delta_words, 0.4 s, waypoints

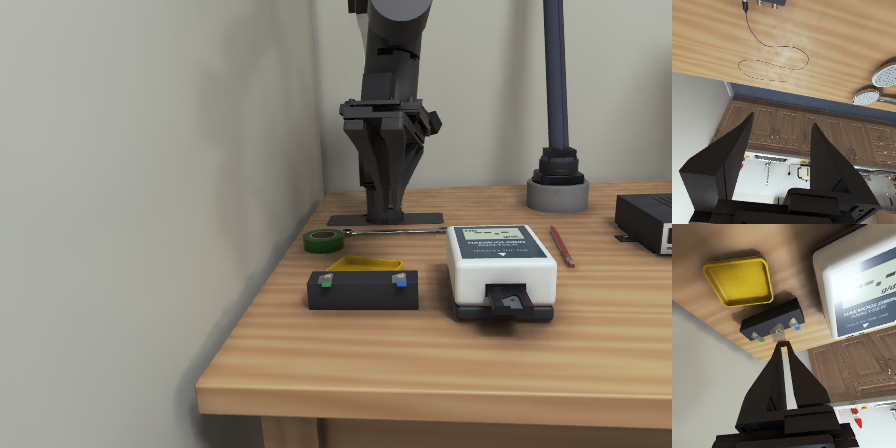R 53 138 557, -15 93 -35, 93 2 -36, 9. L 629 -46 546, -7 88 -47, 99 0 -16, 75. Camera 245, -2 27 96, 100 6 0

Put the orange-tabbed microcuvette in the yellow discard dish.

R left 32 down 47 away 54 tipaway 1 cw 5 close 2
